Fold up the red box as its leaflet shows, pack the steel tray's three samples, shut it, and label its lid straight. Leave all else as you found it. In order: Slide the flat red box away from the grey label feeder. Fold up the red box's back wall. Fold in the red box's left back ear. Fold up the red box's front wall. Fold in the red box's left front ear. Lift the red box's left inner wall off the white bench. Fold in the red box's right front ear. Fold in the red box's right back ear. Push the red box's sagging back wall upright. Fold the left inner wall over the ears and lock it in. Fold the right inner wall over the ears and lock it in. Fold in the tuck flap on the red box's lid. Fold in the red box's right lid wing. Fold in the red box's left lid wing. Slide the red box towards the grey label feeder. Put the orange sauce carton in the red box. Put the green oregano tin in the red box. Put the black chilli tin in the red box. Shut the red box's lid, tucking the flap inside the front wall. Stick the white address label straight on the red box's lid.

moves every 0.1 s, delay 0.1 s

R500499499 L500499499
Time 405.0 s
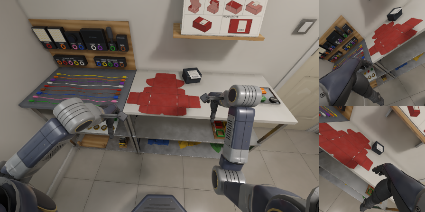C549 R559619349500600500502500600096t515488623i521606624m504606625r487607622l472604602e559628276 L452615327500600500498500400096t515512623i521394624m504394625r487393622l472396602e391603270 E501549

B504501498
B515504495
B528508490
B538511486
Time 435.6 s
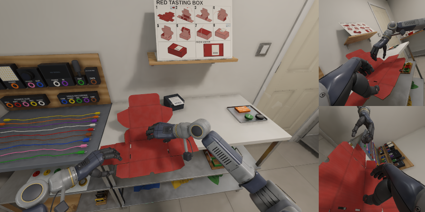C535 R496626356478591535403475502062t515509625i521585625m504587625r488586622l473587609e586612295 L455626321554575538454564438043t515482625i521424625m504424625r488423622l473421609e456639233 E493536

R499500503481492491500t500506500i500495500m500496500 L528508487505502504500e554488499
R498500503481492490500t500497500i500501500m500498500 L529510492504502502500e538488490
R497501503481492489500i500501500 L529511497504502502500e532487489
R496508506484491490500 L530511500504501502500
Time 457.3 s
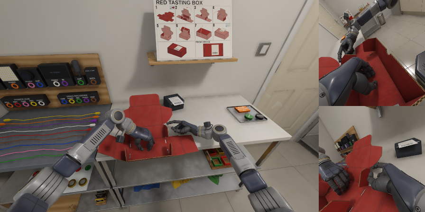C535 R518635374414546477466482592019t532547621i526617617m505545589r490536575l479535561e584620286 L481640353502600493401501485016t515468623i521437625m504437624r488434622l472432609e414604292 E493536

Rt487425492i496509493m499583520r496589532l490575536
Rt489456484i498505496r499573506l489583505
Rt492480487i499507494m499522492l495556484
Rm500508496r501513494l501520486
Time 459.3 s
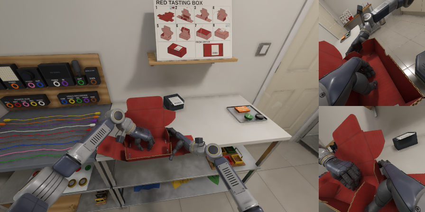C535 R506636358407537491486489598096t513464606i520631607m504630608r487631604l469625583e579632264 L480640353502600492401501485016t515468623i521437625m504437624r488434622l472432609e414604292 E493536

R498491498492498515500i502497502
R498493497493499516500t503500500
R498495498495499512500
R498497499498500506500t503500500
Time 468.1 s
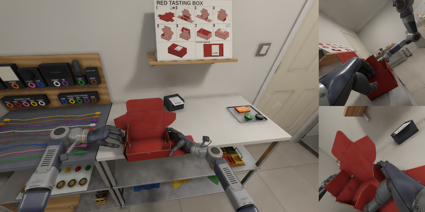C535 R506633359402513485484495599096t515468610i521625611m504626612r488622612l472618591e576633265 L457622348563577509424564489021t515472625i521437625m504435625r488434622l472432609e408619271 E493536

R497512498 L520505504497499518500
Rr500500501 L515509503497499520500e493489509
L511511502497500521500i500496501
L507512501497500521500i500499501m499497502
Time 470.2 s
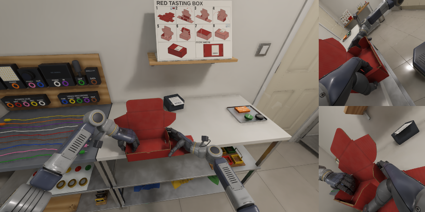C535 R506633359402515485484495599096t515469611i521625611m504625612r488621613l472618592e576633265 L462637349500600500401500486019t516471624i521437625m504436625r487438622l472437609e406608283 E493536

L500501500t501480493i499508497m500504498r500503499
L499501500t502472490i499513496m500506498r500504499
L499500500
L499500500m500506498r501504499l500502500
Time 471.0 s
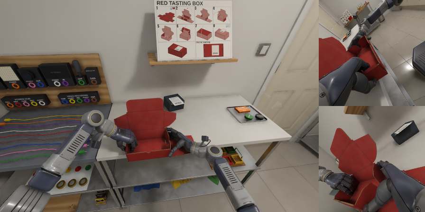C535 R506633359402515485485495599096t515469611i521625611m504625612r488621613l472618592e577633265 L460637349500600500401500486004t515462622i521443623m504442623r488441621l472441609e406608282 E493536

L502500500t502478491l501501500
hold
Lt501489496i500505498m500503499
Lt500500499i501500500m500500499r500499500l499500500
Lt500502500i501498500m500498500r500498500l499498500
Lt500502500i500497500m500497500r500497500l499496500
Lt500502500i500496500m500496500r500496500l500495500
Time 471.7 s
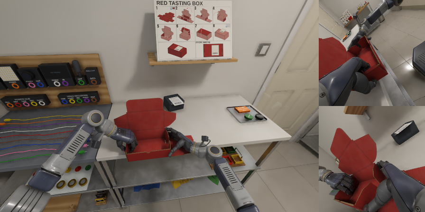C535 R506633359402515485484495599096t515469611i521625611m504625612r488621613l472618592e576633265 L461637349500600501401500486010t515465623i521441624m504440624r488440621l472440609e406608282 E493536

Lt500507500i500492500m500492500r500492500l500492500
Lt500510501i500490501m500491501r500492501l500492500
L500500500t500509501i500489501m500491501l501492500
Lt500505501i499492501m500494501
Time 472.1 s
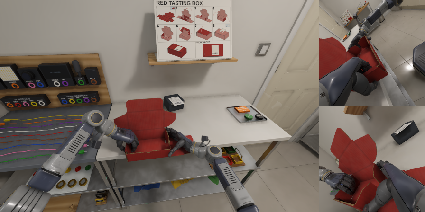C535 R506633359402515485484495599096t515469611i521625611m504625612r488621613l472618592e576633265 L461637349500600501401500486026t515473623i521431625m504432624r488432621l472432609e406608282 E493536

Li500498501m500496502r499499500
Li500503501m500501501
L500500501m500503500
L500491501499500500500e496493504
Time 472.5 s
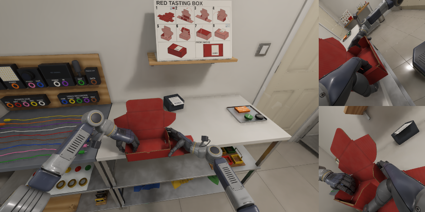C535 R506633359402515485484495599096t515469611i521625611m504625612r488621613l472618592e576633265 L461637349500600500401500486032t515476624i521429626m504428626r487430622l473428609e405608282 E493536

L500476501i500502499e495486508
L501464500498500500500i500502499e497482512
L504460500497500500500i500502499m500502499e499480514
L496467500497500500500m500502500e497482511
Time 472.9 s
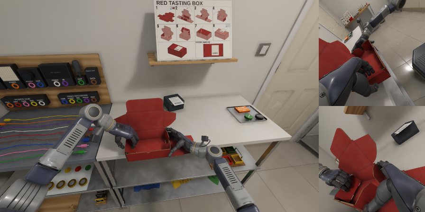C535 R506633359402515485484495599096t515469611i521625611m504625612r488621613l472618592e576633265 L461625349500600498401500486031t515476624i521431625m504430625r487430622l473428609e404601287 E493536

L481481499496500499500m500501500r500502500l500502500e493488502
L478498499496500499500t500495499i500502500r501500500l500500499
L490512500t500499500i500499500
L500519501r500499500l500499500
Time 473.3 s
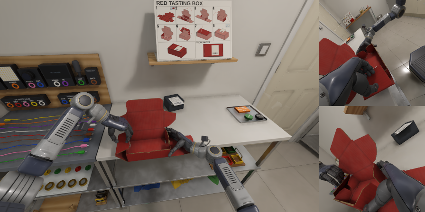C535 R506634359402515485485495599096t515469611i521625611m504625612r488621613l472618592e576633265 L455619348501600493401500486027t515474624i521432625m504431625r488431621l473429609e402599287 E493536

L502519501m500499500
L500518500i500498501
Lt500501500i500496502m500496502
Lm500494503r500498501
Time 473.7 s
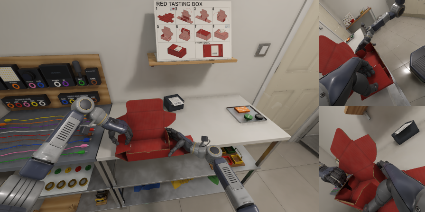C535 R506634359402514485484494599096t515470612i521625611m504625612r488621613l472618592e576633266 L455622349503600495401503486025t515475624i521434623m504435623r488432621l473428609e402601286 E493536

Li500494503
Lm500493503
L499518501i500493503m500492503r500498501
L499521501i500493503m500492503
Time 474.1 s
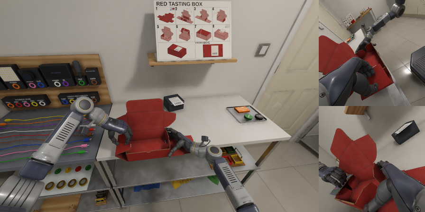C535 R506634359402514485484494599096t515470612i521625611m504625612r488621613l472618592e576633266 L455622349504600495401503486027t515476624i521434624m504434624r488431622l473428609e402601286 E493536

L500522501i500492503m500491503r500498500
Li500492503m500491504
Li500491503m500491504
L498522500m500491504r500501500
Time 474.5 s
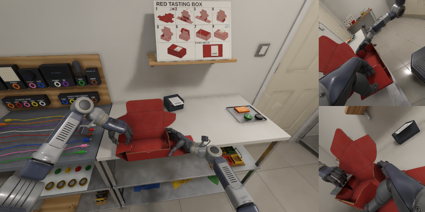C535 R506634359402514485484494598096t515470612i521625611m504625612r488621613l472618592e576633267 L455622350505600495401504486029t515476624i521432625m504431625r488429622l473428609e402601287 E493536

hold
L498523500
L499525501
L499526501
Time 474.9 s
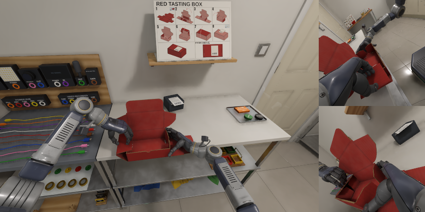C535 R506634359402514485484494598096t515471612i521625611m504625612r488621613l472618592e576633267 L455622350506600496401505486031t515475624i521430626m504430625r488430622l473428609e402601286 E493536

Lm500494503
hold
Lm500495503
Li500495501
Rt500504503i500497503m500499501 Lt500499500i500501500m500500501r500504500l500504500
Rt500510506i500494504m500497502 Lt501494499i500505499m500501500
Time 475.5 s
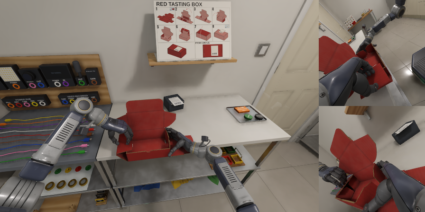C535 R506634360402514485484494598096t515471612i521625611m504625612r488621613l472618592e576633267 L455622350506600496401506486030t515476624i521430626m504430625r488430622l473429609e402602286 E493536

Rt500512507i500492505m500496502 L498526500t502485496i500510498m500503499l500503500
Rt500511506i500491505m500496502r500499501l500498502 Lt503476492i499514497m500505499
Rt500507503r500498502 Lt502477492i499514497m500504500
Rt500502501i500494504m500499501l500498502 L494524500i499514497m500503500
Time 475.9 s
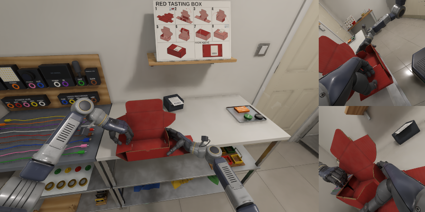C535 R505633359402514484483494598096t515479617i521624612m504622614r488620613l472617592e576633267 L456623350506600496401505486007t517458619i521436623m504436623r488435621l472432609e402602286 E493536

Rt500498499i500495503 Lt500495499i500508499m500502501
Rt500496498i500496502m500501500r500498501 Lt498520508i501492504m500497504
Rt500496498i500497502 L494516500t498520507i501490504
Rt499496498 L495501500i501489504
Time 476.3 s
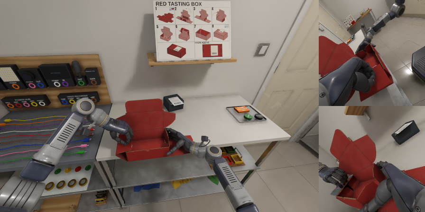C535 R505633359402514485484494599096t516475615i521624612m504622614r488619614l472616594e576633266 L456623350504600496401503486011t515465623i521441623m504437623r488434621l472432609e402601286 E493536

Rt500497498i500498501 L493491500498499499500i501489503m500496504
L487489498502499488500i501492502m500497503e492506488
Rt500498499m500501500 L481492496504500480500i499500500m499500500e491516478
L479498496505500477500i500504499m500502499e496522476
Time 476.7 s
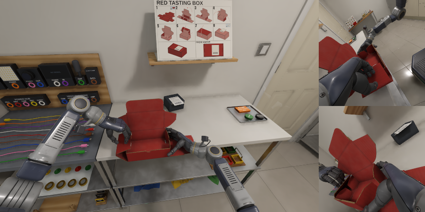C535 R506633359402515486485495599096t515473614i521623612m504622614r488618615l473615594e576633265 L452619348515599497402515486025t515471624i522430627m504433627r488434622l472432609e400604281 E493536

Ri500499501 L480503496505499476500e501524477
L483511497505499476500i500503499e506524479
L486518498506499476500e510523482
L488523498505499476500e512520486
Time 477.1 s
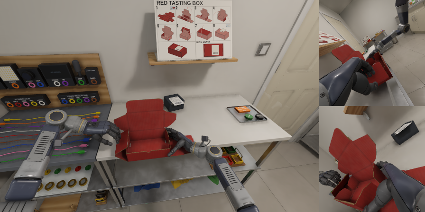C535 R506633359402515486485495599096t515471613i521624612m504623614r488618615l473615594e576633265 L444622347554584507417555488022t515472624i521435625m504435626r488434622l472432609e403614272 E493536

Rt500500499 L490521498504499480500
L495512499502499490500
hold
hold
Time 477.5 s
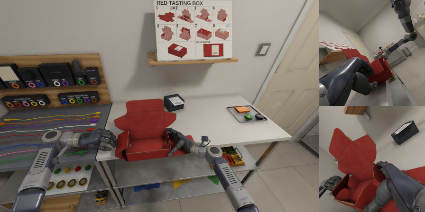C535 R506633359402515486485495599096t515469611i521624612m504623614r488618615l473615594e576633265 L442627346569571511429570489022t515472624i521435625m504435626r488434622l472432609e406618269 E493536

Rt500504503i500497502m500499500 L514502503500501499500
Rt500505504 L525502506500501498500
L528497506
L528494505499500502500
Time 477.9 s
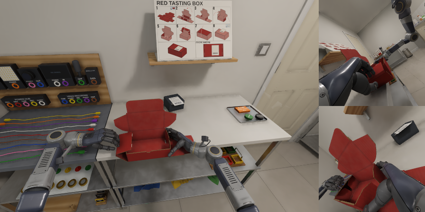C535 R506633359402515486485495599096t515471614i521623613m504622614r488618615l473615594e577633265 L450626348571570510431571490022t515472624i521435625m504435625r488434622l472432609e409620271 E493536

Rt500502501l499499501 L525494504499500506500m500499500
Rt500501500 L521494503499500511500
Ri500498501 L518496503498500514500e494492506
Rt500500499 L516500503497500516500
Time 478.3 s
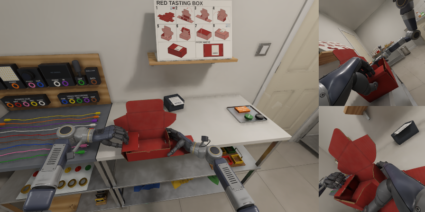C535 R506633359402515486485495599096t515472614i521623613m504622614r488618615l473615594e576633265 L458624349562578509423562489023t515473624i521435625m504434625r488434622l472432609e408618273 E493536

Rt500499499 L511504502497499518500
L507507501498500518500t500499500
Ri500499501 L505508501498500518500
Rm500501500 L505509501497500518500
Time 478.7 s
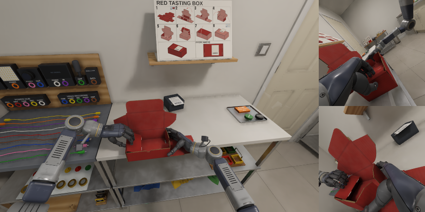C535 R506633359402515486485495599096t514472614i521623613m504622614r488618615l473615594e576633265 L461626350539592505409539487023t515472624i521435625m504434625r488434622l472432609e406613277 E493536

Rt501499500 L505510501497500518500t500498500m500501500
L505513501497500518500
L505519500498500517500e500490510
L505523500498500516500e501492509
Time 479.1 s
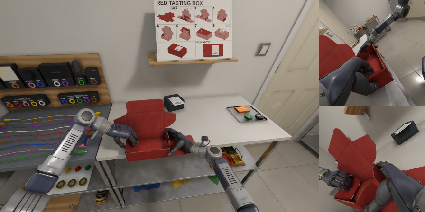C535 R506633359402515486485495599096t515471613i521624613m504623614r488618615l473615594e576633265 L462633350509600501401509486023t515473625i521434625m504434625r488434622l472432609e406608282 E493536

L503515501499500510500t501497499m499501500
L502505501
hold
hold
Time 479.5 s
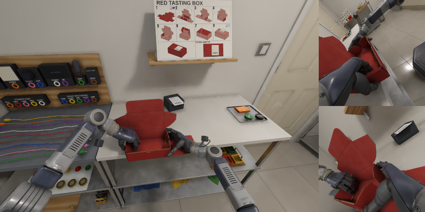C535 R506633359402515486485495599096t515471613i521624613m504623614r488618615l473615594e576633265 L463637350500600500401500486023t515473624i521435625m503435625r488434622l472432609e406607284 E493536

L500501500t500498500i500504500r500505500l500504500
Lt500499500m501500500l500505500
L499501500t500498500i500499500r500505500l500505500
L498500500t501487497i500504499m501503499l500503500
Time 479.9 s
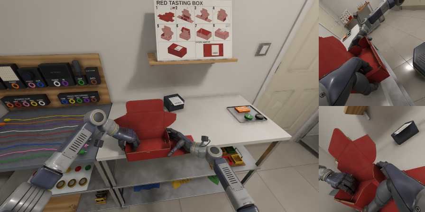C535 R506633359402515486485495599096t515471613i521624613m504623614r488618615l473615594e576633265 L462637350500600500401500486022t515473625i521437625m504435625r488438622l472437609e406607283 E493536

L498500500t502477493i499509497m500506498r500504499
L499500500t503471489i499514495m500508497r500505498
L500500500t502475490r500505498
Lt502477490i500510496m500505498l500503500
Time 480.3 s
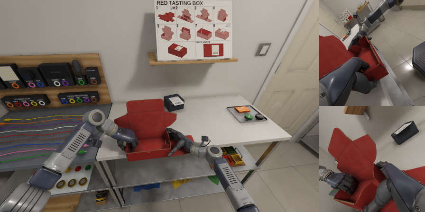C535 R506633359402515486485495599096t515471613i521624613m504623614r488618615l473615594e577633265 L461637350500600500401500485005t516462622i520443623m504442623r487442621l472438609e406607283 E493536

L503499500t502479491i500509497m500504499
Li500510497
Lt502478491m500505499l500502500
Li500511496l500502500
L503500501t502477490m500505498
L503503501
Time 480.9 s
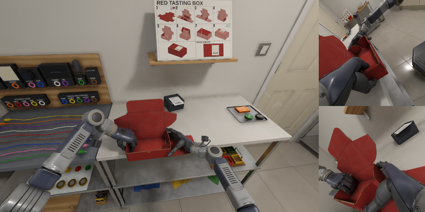C535 R506633359402515486485495599096t515471613i521624613m504623614r488618615l473615594e577633265 L461637350500600500401500486004t516462623i521444624m504443624r487442621l472442609e406607283 E493536

L503505500m501505498
L502507500
L502509500
L502509500l501502499
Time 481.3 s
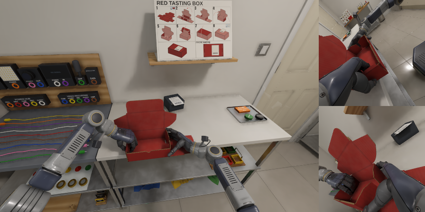C535 R506633359402515486485495599096t515471613i521624613m504623614r488618615l473615594e576633265 L460638350500600501401500485004t516462623i521444624m505443623r487442621l472442609e406608283 E493536

hold
hold
L502512500
L502514500t502476490l500501500
L502516500
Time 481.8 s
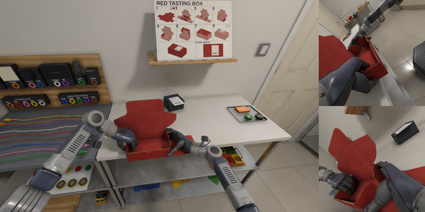C535 R506633359402515486485495599096t515471613i521624613m504623614r488618615l473615594e576633266 L460639350500600501401500486004t516462623i522444624m505443623r487443621l473443609e406609282 E493536

L502516500
hold
hold
L502505500t501487495i499505498m500502499r500501500
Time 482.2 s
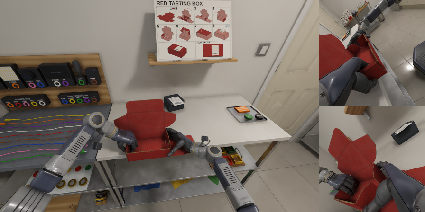C535 R506633359402515486485494599096t515471613i521624613m504623614r488618615l473615594e576633266 L460640350500600501401500486004t515463623i522444623m505443623r487443620l472443609e406609282 E493536

L502500500t500499500i500501500m500501500r500500501l500499500
L502499500t500502500i500499500m500499500r500498500l500498500
L502499500t500502500i500497500m500497500r500497500l500497500
Lt500503500i500496500m500496500r500495499l500496500
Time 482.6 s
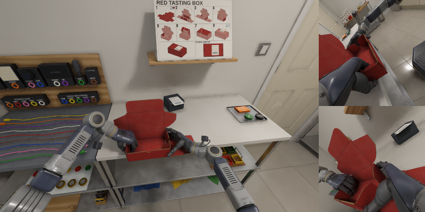C535 R506633359402515486485495599096t515471613i521624613m504623614r488618615l473615594e576633265 L461640350500600500401500486009t515466623i521442624m505442623r487441621l472441609e406609282 E493536

Lt500506500i500493501m500493501r500493500l499490500
Lt500507500i500494501m500494501r500493501l500492500
Lt500506501i500495501m500495501l500492500
L500497501t500505501i500495501m500495501r500495501l500495500
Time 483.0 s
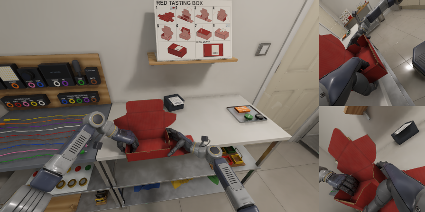C535 R506633359402515486485495599096t515471613i521624613m504623614r488618615l473615594e576633265 L461639350500600500401500486024t515473624i521435625m505434625r487433622l472431609e406609282 E493536

L500481501499500500500i500496501l500496500
L501464501498500500500
L503455501497500500500i500498500e496476516
L502457500497500500500e496475515
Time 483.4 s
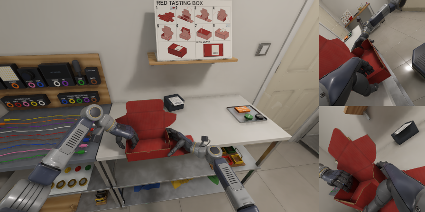C535 R506633359402515486485495599096t515471613i521623613m504623614r488618615l473615594e576633265 L461626350500600497401500486029t515475624i521432626m504431625r487430622l472428609e405602287 E493536

L489471500497500500500
L477488499496500499500
L483506499
L496517500
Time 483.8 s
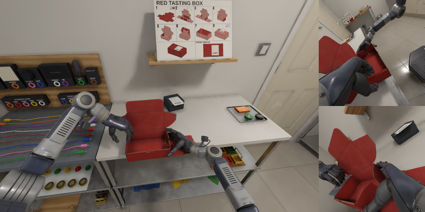C535 R506633359402515486485495599096t515471613i521623613m504623614r488618615l473615594e576633265 L455620349501600493401500486030t515476624i521431625m504431625r487430622l472428609e403598287 E493536

L502520501
L501518501
L500518501i499498501m499497501
L498518501i499496502m499495502
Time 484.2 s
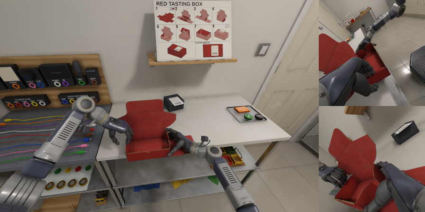C535 R506634359402515485484494599096t515471613i521624613m504623614r488619615l473615594e576633266 L455622350503600494401502486026t515476624i521434624m504435623r487431621l472428609e403601287 E493536

Li499495502m499494503
Lm499493503
Rt500499499i500500499r500504497l499503497 Li500494503r500499500
Rr500505496l499504496 Li500493503m500492504
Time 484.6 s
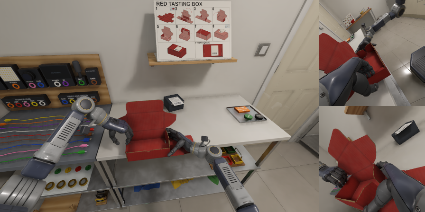C535 R506634359402515485484494599096t515470613i521624613m504623614r487620613l472616594e576633266 L455622350504600495401503486027t515476624i521434624m504434623r487430622l472428609e403601287 E493536

R497505499t500494494i500507493m500507493r500513488l496512486 Lm500491504
R496495499i500508493m500507494r500510491l496512485 Li500492502m500491504
R506491501497501503500i500506495r500506494l496511486 Li500492502m500490504
R525494505503500494500t500498498i500501499l498504494 Li500491502
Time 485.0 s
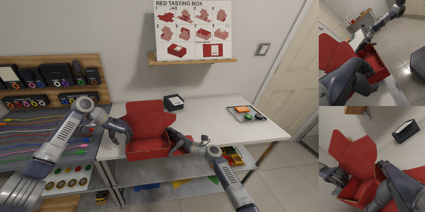C535 R508631359402515485484496599096t515465607i521631606m504630609r487631604l469627580e577633265 L455622349504600494401503486027t515476624i521433625m504433624r487430622l472428609e403601287 E493536

R536497506508499487500l500500501e521489504 L498507501m499489504
R535498505511498485500t500499499i500499501 L498488501i499491502
R528498502515495486500l501498503 L503480500499492502500m499490504e495489503
R523496498519493488500 L512485496500480501500i500503499m500501500
